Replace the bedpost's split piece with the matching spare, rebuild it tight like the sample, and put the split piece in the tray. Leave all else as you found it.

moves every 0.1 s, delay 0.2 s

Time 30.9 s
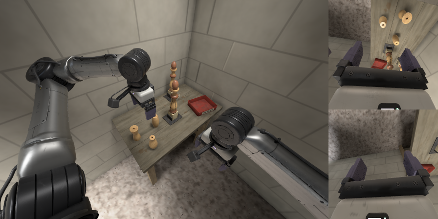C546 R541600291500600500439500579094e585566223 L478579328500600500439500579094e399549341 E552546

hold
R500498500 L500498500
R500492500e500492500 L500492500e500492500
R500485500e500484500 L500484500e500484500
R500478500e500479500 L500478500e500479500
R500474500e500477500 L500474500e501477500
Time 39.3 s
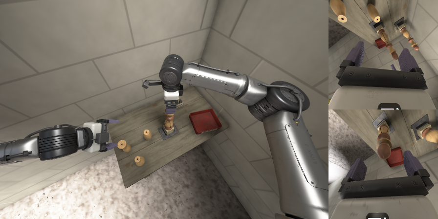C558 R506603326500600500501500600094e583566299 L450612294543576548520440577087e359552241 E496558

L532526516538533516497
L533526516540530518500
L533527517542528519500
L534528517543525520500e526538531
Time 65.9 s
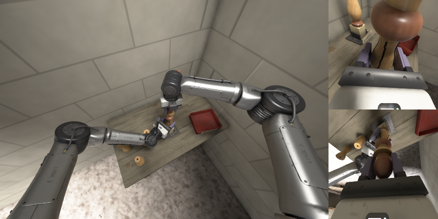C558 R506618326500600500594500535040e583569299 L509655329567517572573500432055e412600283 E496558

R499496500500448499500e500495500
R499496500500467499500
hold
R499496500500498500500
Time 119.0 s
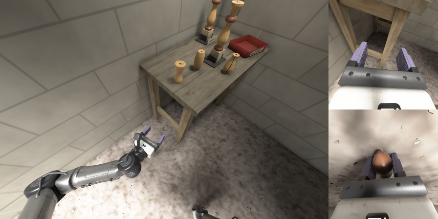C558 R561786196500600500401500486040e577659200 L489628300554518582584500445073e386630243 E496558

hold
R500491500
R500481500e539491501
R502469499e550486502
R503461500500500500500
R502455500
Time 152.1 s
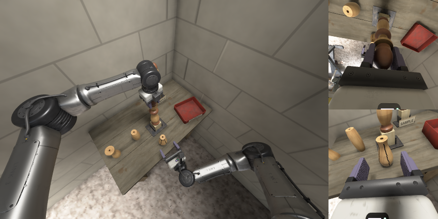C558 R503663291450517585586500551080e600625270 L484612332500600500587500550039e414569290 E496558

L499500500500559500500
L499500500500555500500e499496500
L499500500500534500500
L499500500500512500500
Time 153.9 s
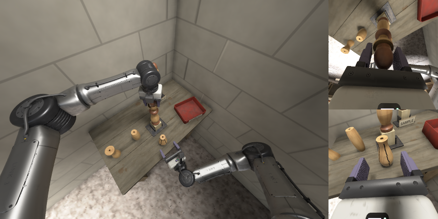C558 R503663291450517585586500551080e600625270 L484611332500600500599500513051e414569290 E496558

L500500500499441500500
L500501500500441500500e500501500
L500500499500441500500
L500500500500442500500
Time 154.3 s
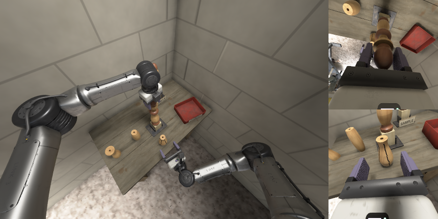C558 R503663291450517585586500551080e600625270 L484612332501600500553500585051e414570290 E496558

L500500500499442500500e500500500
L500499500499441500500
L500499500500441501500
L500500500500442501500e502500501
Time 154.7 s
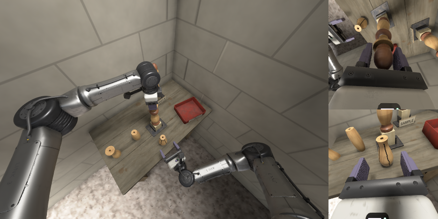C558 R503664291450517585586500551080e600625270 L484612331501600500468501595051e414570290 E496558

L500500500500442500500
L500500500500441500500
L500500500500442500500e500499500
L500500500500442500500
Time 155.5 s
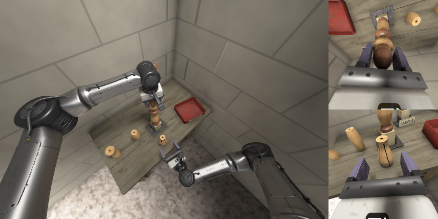C558 R503663291450517585586500551080e600625270 L484612331500600500408500460051e414571290 E496558

L500500500500441500500
L500500500500441500500e500502500
L500500500500455500460
L500500500500478500460
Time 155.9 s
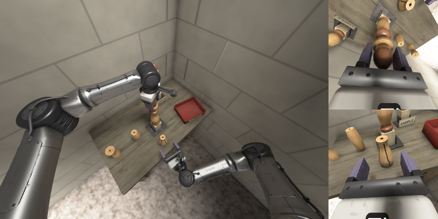C558 R503664291450517585586500551080e600625270 L484612331500600500483500401051e414572290 E496558

L500500500500494500460
L500500500500500500460
L500500500500501500490
L500500500500501500490
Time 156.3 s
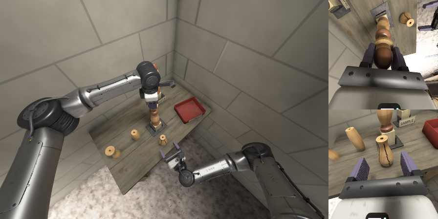C558 R503664291450517585586500551080e600625270 L484612332500600500514500401040e414572290 E496558

L500500500500513500490
L500500500500537500500e500498500
L500500499500553500500
L500500499500558500500
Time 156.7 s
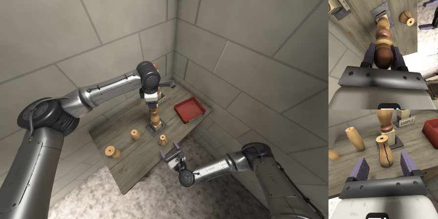C558 R503664291450517585586500551080e600625270 L484612332500600500506500400039e414572290 E496558

L500500499500558500500e501496501
L500500499500558500500
L500500499500559500500
L500500499500559500500
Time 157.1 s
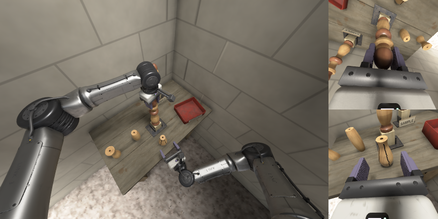C558 R503664291450517585586500551080e600625270 L484612332500600500430500428039e414571290 E496558

L500500499500558500500e500498500
L500500498500559499500
L499500498500559499500
L499500498500558500500e499496500
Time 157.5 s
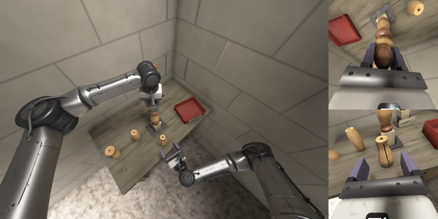C558 R503663291450517585586500551080e600625270 L484612332500600500402500519039e414571290 E496558

L499500499500558500500
L499500499500559500500
L499500499500559500500
L499500499500558500500e499497500
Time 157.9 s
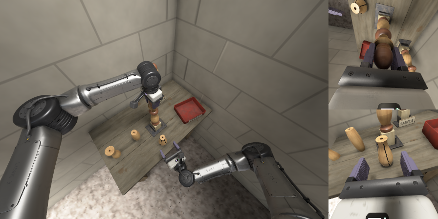C558 R503663291450517585586500551080e600625270 L485612332500600500453500588039e414570290 E496558

L498500499500558500500
L498500499500558500500
L498500500500559500500
L499500500500559500500e500498500
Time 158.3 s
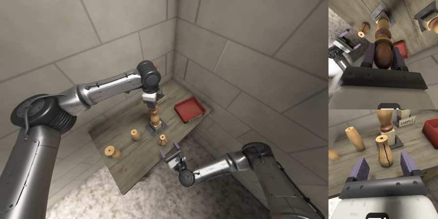C558 R503663291450517585586500551080e600625270 L485611332500600500527500596039e414568290 E496558

L499500500500559500500
L499500500500558500500
L499500500500558500500
L499500500500559500500e499496500
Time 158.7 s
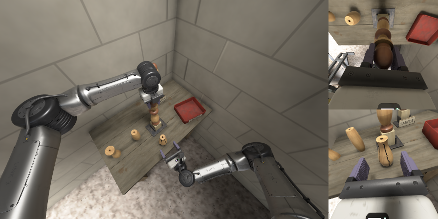C558 R503663291450517585586500551080e600625270 L484612331500600500596500529039e414570290 E496558

L499500500500546500500
L499500500500522500500
hold
L500500500
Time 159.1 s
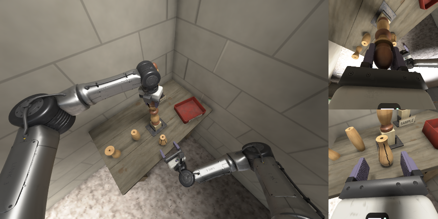C558 R503663291450517585586500551080e600625270 L484612331500600500591500458039e414568290 E496558

hold
L500500500500500500511
hold
hold
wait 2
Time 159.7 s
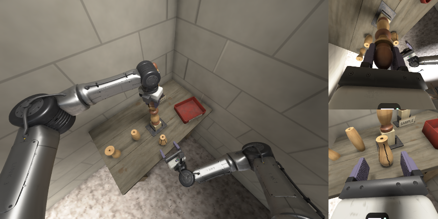C558 R503663291450517585586500551080e600625270 L484612331500600500590500457042e414568290 E496558

hold
L500500500500487500500
L500500500500463500500
L500500500500447500500
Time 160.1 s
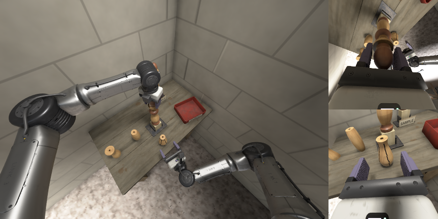C558 R503663291450517585586500551080e600625270 L484612331500600500593500464050e414568290 E496558

L500500500500442500500e500499500
L500500500500442500500
L500500500500442500500
L500501500499441500500
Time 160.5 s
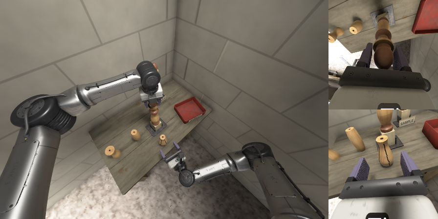C558 R503663291450517585586500551080e600625270 L484612331500600500594500535050e414569290 E496558

L500500500499441500500e500498500
L500500500500442500500
L500499500500441500500
L500500500500441500500
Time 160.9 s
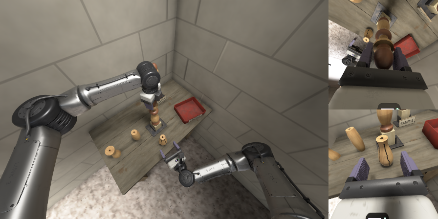C558 R503663291450517585586500551080e600625270 L484612332500600500523500597050e414569290 E496558

L500500500500442500500
L500500500499442500500e500499500
L500500500499442500500
L500500500500441501500
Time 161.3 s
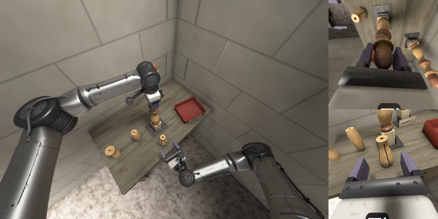C558 R503663291450517585586500551080e600625270 L484612331501600500439501579050e414570290 E496558

L500500500500441501500
L500500500500442500500e500500500
L500500500500442500500
L500500500500441500500
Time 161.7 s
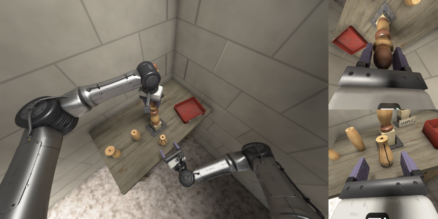C558 R503664291450517585586500551080e600625270 L484613331500600500400500504050e414571290 E496558

L500500500500441500500e500502500
L500500500500442500500
L500500500500442500500e500500500
L500500500500441500500
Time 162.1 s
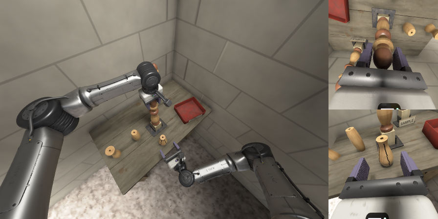C558 R503664291450517585586500551080e600625270 L484613332500600500434500425050e414572290 E496558

L500500500500442500500
L500501500500455500460e500501500
L500500500500478500460
L500499500500494500460
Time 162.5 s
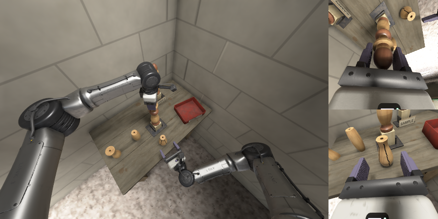C558 R503664291450517585586500551080e600625270 L484613332500600500502500400050e414573290 E496558

hold
L500500500500500500460
L500500499500500500460
hold
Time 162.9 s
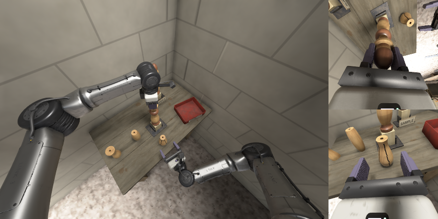C558 R503664291450517585586500551080e600625270 L484613332500600500513500401040e414573290 E496558

hold
L500500499500514500500
L500500499500537500500
L500500499500553500500
L500500499500558500500e501496501
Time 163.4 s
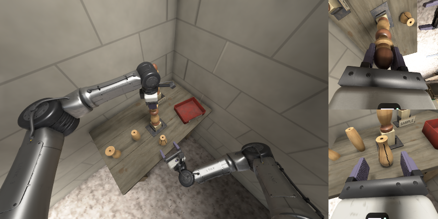C558 R503664291450517585586500551080e600625270 L484613332500600500506500400039e414573290 E496558

L500500499500559500500
L500500499500560500500
L500500499500560499500e499496500
L500500499500560499500
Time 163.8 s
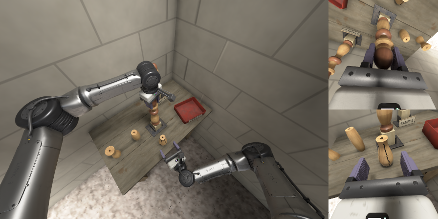C558 R503663291450517585586500551080e600625270 L484612332500600500431500428039e414571290 E496558

L500500499500559499500
L499500499500559499500
L499500499500559499500e499498500
L499500499500559499500
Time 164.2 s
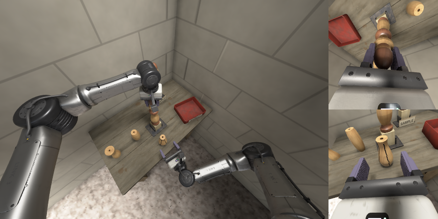C558 R503663291450517585586500551080e600625270 L484612332500600500402500519039e414570290 E496558

L499500499500560499500
L499500499500559499500
L499500499500559499500e499498500
L499500499500560500500
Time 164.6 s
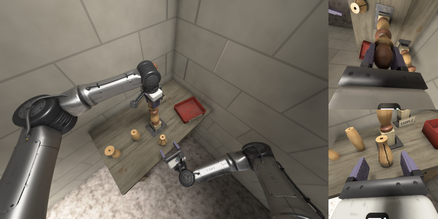C558 R503663291450517585586500551080e600625270 L484612332500600500443500582039e414569290 E496558

L498500499500560500500
L498500499500559500500e499497500
L498500500500559500500
L499500500500559500500
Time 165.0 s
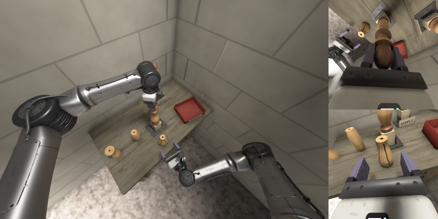C558 R503663291450517585586500551080e600625270 L485612332500600500527500596039e414570290 E496558

L499500500500559500500
L499500500500560500500e500499500
L499500500500559500500
L499500500500559500500
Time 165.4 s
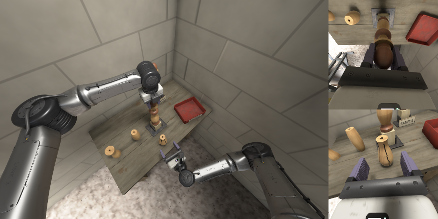C558 R503663291450517585586500551080e600625270 L484612331500600500595500530039e414569290 E496558

L499500500500545500500
L500500500500522500500
Le500497500
hold
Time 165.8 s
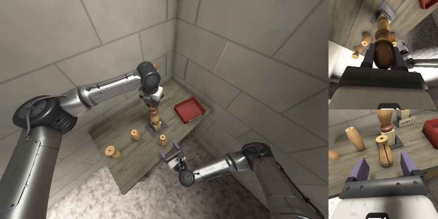C558 R503663291450517585586500551080e600625270 L484613331500600500592500462039e414570290 E496558

hold
L500500500500500500512
hold
hold
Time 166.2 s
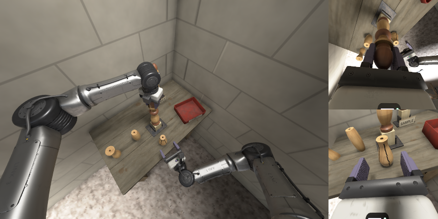C558 R503664291450517585586500551080e600625270 L484613331500600500590500457039e414569290 E496558

hold
hold
hold
L500500500500487500500
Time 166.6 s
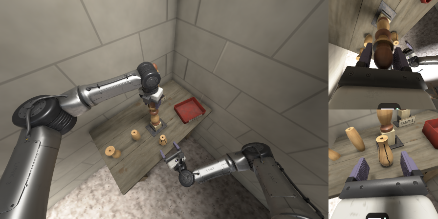C558 R503664291450517585586500551080e600625270 L484613331500600500590500457051e414569290 E496558

L500500500500463500500
L500500500500447500500e498500499
L500500500500443500500
L500500500500442500500
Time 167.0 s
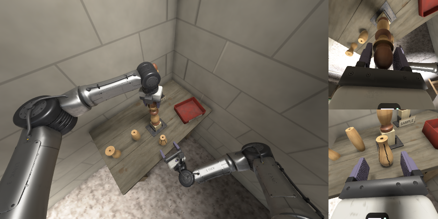C558 R503664291450517585586500551080e600625270 L484613331500600500600500492051e414570290 E496558

L500500500500441500500e500501500
L500500500500441501500
L500500500500441500500e501498501
L500500500500441500500
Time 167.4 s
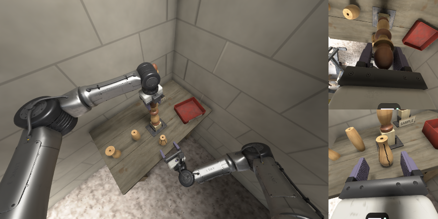C558 R503664291450517585586500551080e600625270 L484614331500600500570500571051e414571290 E496558

L499499500499442500500
L500499500499442500500
L500501500500442500500e500500500
L500501500500441500500
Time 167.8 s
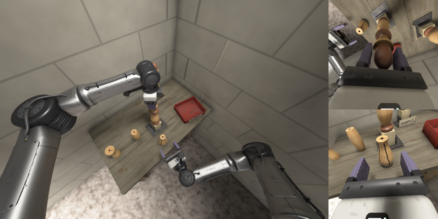C558 R503663291450517585586500551080e600625270 L484612331500600500490500599051e414569290 E496558

L500500500500441500500
L500501500500441500500e500502500
L500500500500442500500
L500500500499441500500e500499500
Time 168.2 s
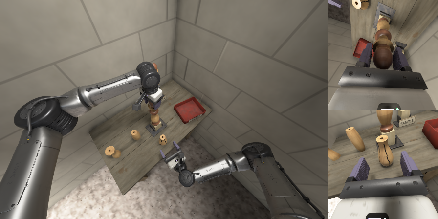C558 R503663291450517585586500551080e600625270 L484613331500600500417500555051e414571290 E496558

L500500500499441500500
L500499500500442500500
L500500500500442500500
L500500500500442500500e500501500
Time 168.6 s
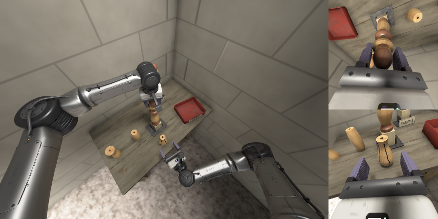C558 R503663291450517585586500551080e600625270 L484613331500600500404500471051e414571290 E496558

L500500500500441500500
L500500500500441500500
L500501500499441500500e500499500
L500500500499455500460
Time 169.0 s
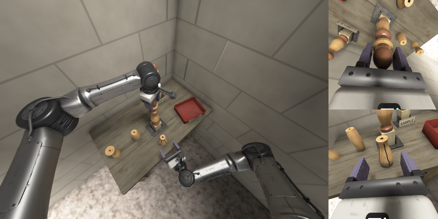C558 R503663291450517585586500551080e600625270 L484613331500600500462500408051e414572290 E496558

L500499500500478500460
L500500500500495500460
L500500500500500500500
hold
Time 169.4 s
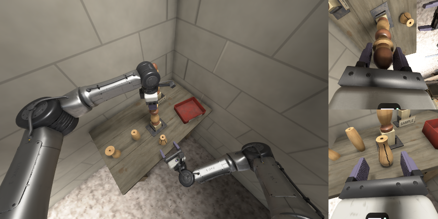C558 R503663291450517585586500551080e600625270 L484613331500600500513499401051e414572290 E496558

L500500500500500500460
L500500500500500500490
L500500500500500500490
L500500500500513500490
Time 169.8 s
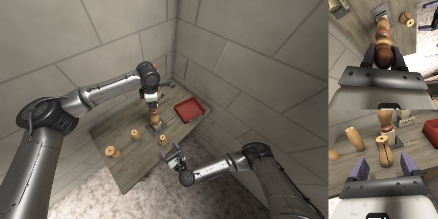C558 R503663291450517585586500551080e600625270 L484613332500600500513499401040e414572290 E496558

L500500500500536500500
L500500499501552500500
L500500499501557500500
L500500499501558500500e499496500
